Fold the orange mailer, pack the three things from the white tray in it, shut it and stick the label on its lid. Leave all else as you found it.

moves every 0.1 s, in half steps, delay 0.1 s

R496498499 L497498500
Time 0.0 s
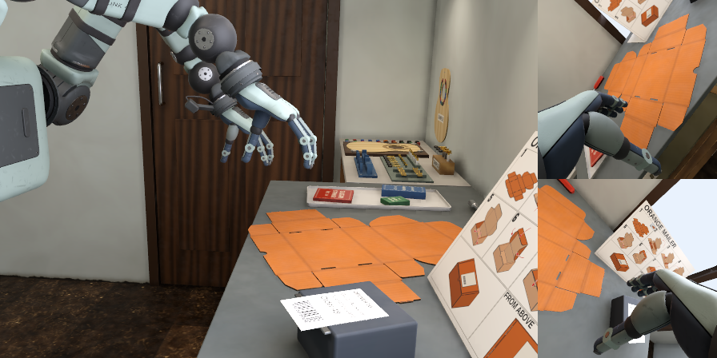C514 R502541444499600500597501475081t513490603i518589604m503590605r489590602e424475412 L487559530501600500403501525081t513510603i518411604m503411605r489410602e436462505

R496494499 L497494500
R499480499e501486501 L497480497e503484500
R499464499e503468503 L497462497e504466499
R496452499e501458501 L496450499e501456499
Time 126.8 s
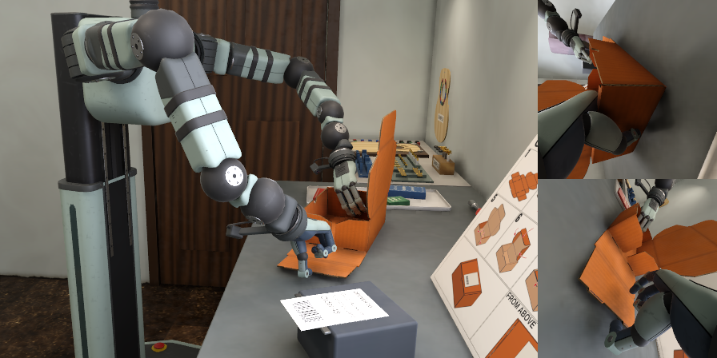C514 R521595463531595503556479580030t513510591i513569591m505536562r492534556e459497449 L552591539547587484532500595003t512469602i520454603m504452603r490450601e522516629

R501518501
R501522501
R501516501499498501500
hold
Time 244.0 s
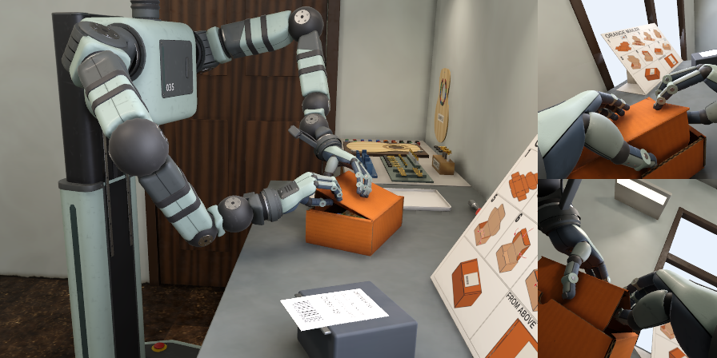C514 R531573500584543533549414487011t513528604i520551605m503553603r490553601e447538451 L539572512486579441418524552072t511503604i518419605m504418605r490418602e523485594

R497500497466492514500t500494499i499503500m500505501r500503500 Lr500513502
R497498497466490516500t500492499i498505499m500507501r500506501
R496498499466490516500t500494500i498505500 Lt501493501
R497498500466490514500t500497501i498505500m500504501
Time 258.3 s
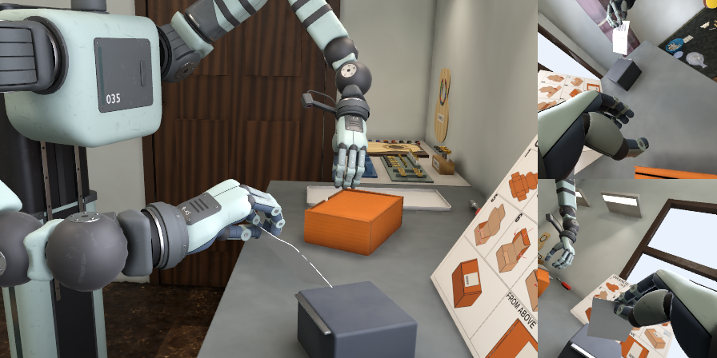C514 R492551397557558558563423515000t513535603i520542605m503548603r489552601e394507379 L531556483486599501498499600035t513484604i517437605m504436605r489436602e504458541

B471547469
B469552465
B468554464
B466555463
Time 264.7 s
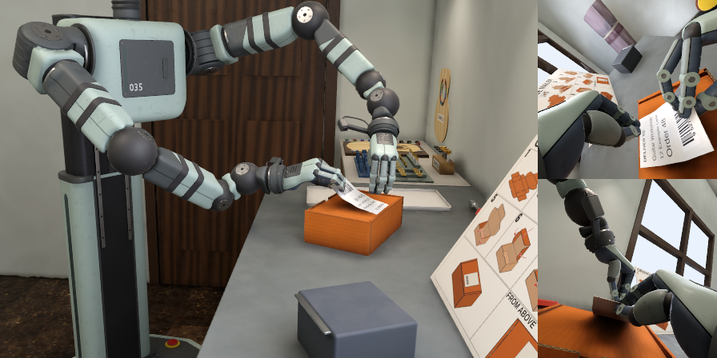C514 R536572514588547505541430442000t513535604i517542605m504547603r489551601e434548490 L554568505492599487507514599000t512465604i518458606m504459605r489458602e524483576

R496504501501500501500i500491496m500498498
hold
Li500502499
Lt500497499
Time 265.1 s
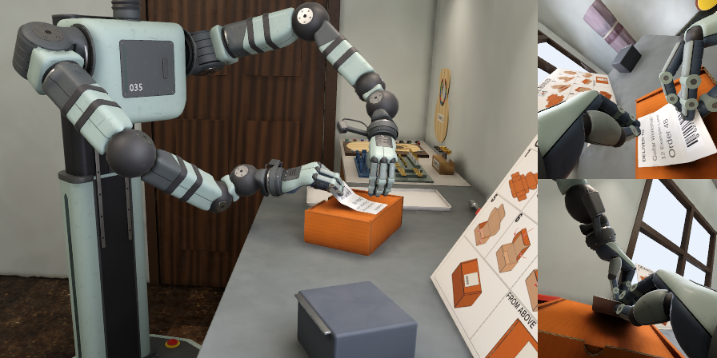C514 R536573514588548505541431441000t514535604i519542605m504547603r489551601e434548490 L554569505492599487507514599000t512465604i518458606m504459605r489458602e524484576

hold
R496496499
R494498497 L496498499
hold
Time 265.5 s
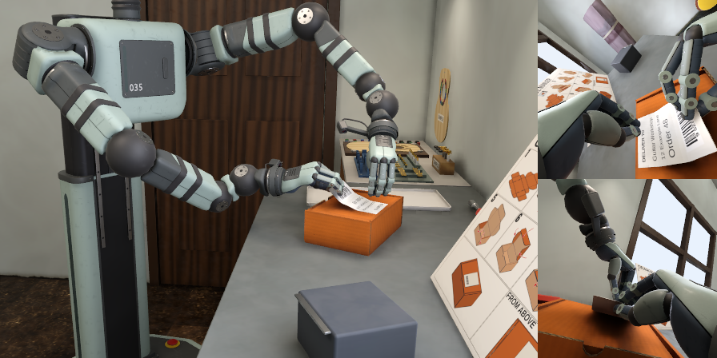C514 R536572514588548505541431441000t514535604i519542605m504547603r489551601e434548489 L554569505492599487507514599000t512465604i518457605m504459605r489458602e524484576

hold
hold
R493494501 Lt501496499
R489492500
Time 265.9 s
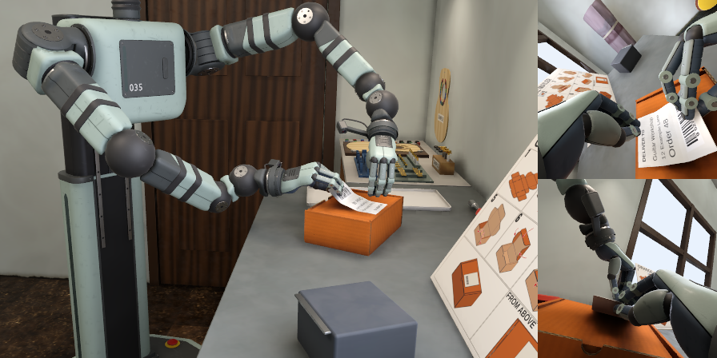C514 R535572514588548505541431441000t514535604i519542605m504547603r489551601e434548489 L554569505492599487507514599000t512465604i518457605m504459605r489458602e524484576

R489496500 Li499503499
R489502503
hold
Li500503499
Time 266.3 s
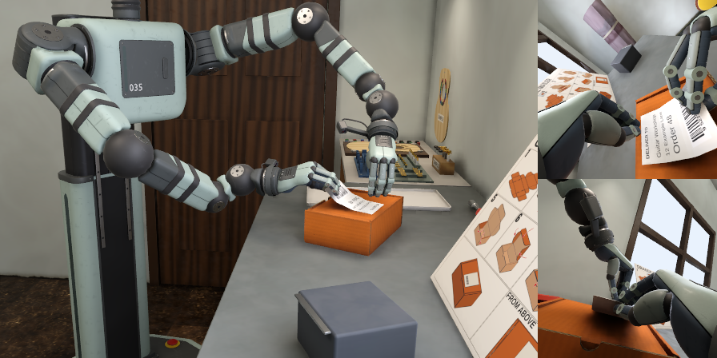C514 R534572514588548505541431441000t514535604i519542605m504547603r489551601e433548488 L554569505492599487507514599000t512465604i518457606m504459605r489458602e524484576

R497498500
hold
L496500501
L493508504
L490518507
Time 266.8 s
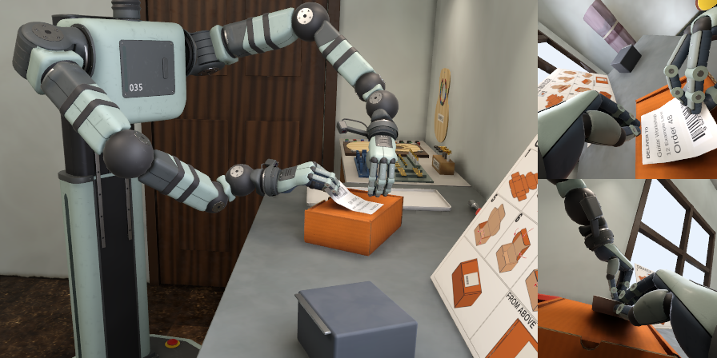C514 R534572514588548505541430441000t514535604i519542605m504547603r489551601e433548488 L554569505492599487507514599000t512465604i518457606m504459605r489458602e524484576

L490524507
L491526506
L494526503
L496524501499498499500
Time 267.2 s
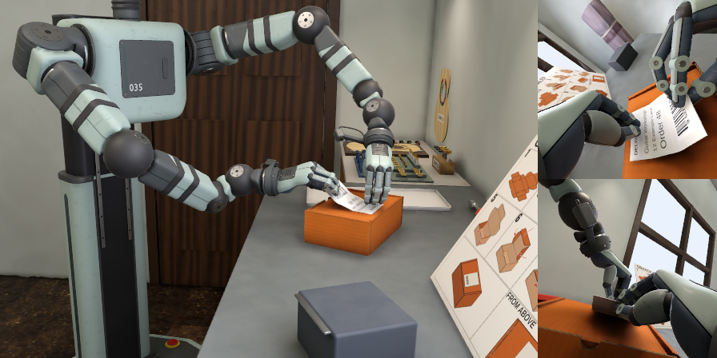C514 R534572514588548505541430441000t514535604i519542605m504547603r489551601e433548488 L553574506492599487507514599000t512465604i518457606m504459605r489458602e524486575

L494518503t501493498i499506498m500501499
Rt503512495i498490496r500499500 Lt502485494i498510496m500503498
Rt504513494i497489495m500497499 Lt503480491i498514494m500505497
Rt504515493i497488495m500496499
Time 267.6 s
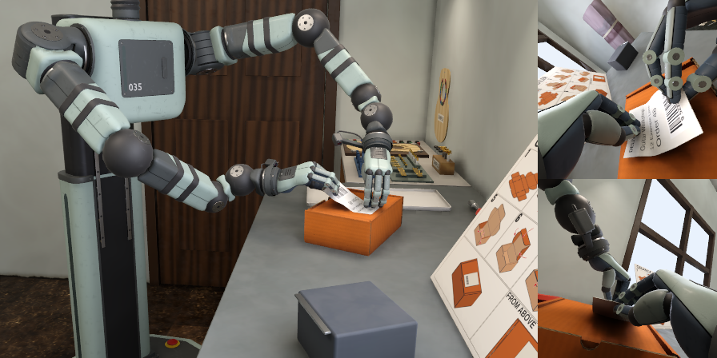C514 R534572514588547505541430441000t514535604i519542605m504548603r489551601e433548488 L552575506493599485506515599000t512464604i518458606m503459604r489458602e525487575

Rt504512495i498489495m500497499
Rt505509496i502490496m500498499 Lt503483492
hold
hold
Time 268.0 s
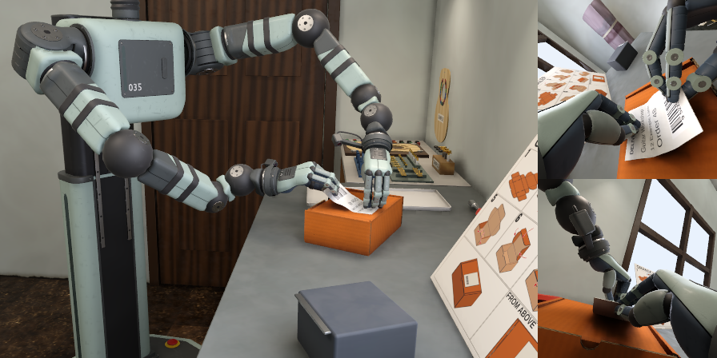C514 R533572514588547505541430441000t512535604i516542605m504547603r489550601e433548488 L552576506493599485507515599000t512461603i518458605m503460603r489458602e525488575

Rt504510496 Lm501504499
Rt504513495i498490496m500497499r500499500
Rt505514494i498489495
Rt505515494
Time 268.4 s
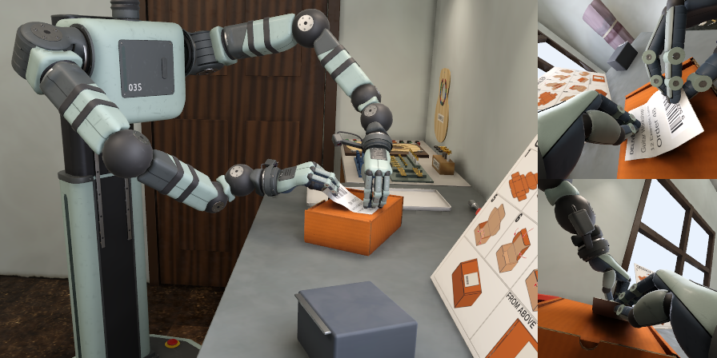C514 R533572514588547505541430441000t513535603i519542605m504547603r489550601e433548488 L552576506493599485507515599000t512461603i518458605m503460603r489458602e525488575

Rt505516493i497487494m500495498r500499500
Rt504512495i495491496m500496498
Rt501504499i498497499m500499500
Rt501499500i502500500m500501500r500501500
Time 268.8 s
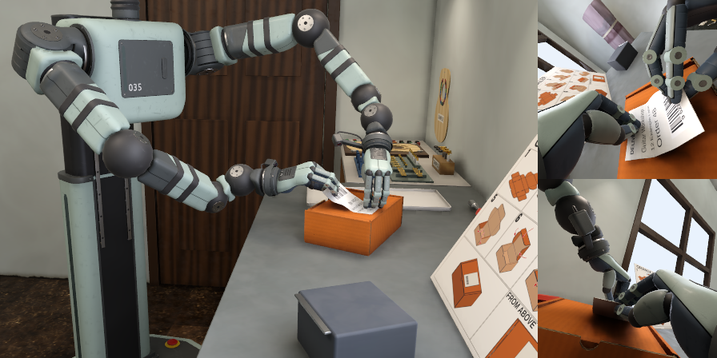C514 R533572514588547505541430441000t512535603i518542605m504547603r489549601e433548488 L552576506493599485507515599000t512461603i518458605m503460603r489458602e525488575

Ri502500500r500502500
Rt501499500i501501500m500501500 L497516506
Rt501499500m500502500r500502500
Rt501497500i501504501m500504500r500504500
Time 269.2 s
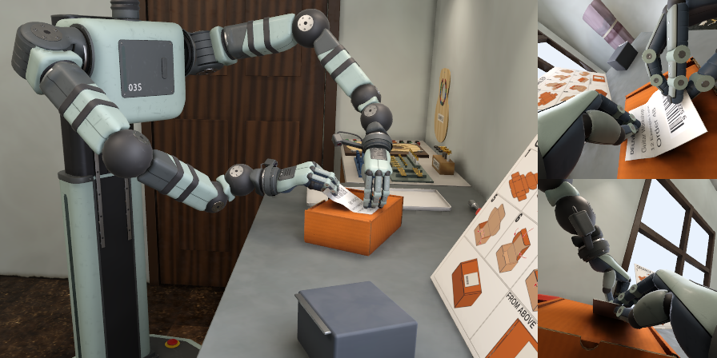C514 R533572514588547505541430441000t512533604i520541605m504548603r489550601e433548488 L552576506493599485507515599000t512461603i518458605m503460603r489458602e525488575

Rt502492500i501506499m500508501r500507500
Rt502488500i500519500m500510501r500508501
Rt502487500i499516500m500507501
Rt503488500i498511500m500504501r500502500
